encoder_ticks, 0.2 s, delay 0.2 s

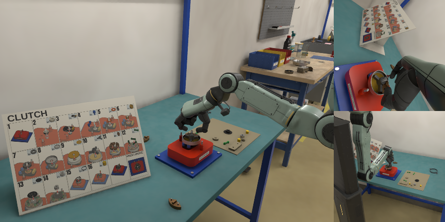R joints -18 -9 114 11 -65 -39, 485 171 111, 21 -14 -97, 63 78 2, 17, tips 22 31 128, 23 82 130, 8 52 89, -13 48 79. Torso joints 841. Base. Camera -276 692 587, 81 -43 -39, -46 -89 3
1845,1940,3343,2174,1305,1602,17,22,31,128,23,82,130,8,52,89,-13,48,79,841,0,0,2048

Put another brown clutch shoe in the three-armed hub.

1741,1916,3416,2069,1270,1775,22,22,28,128,23,85,130,8,52,89,-13,48,79,841,0,0,2048
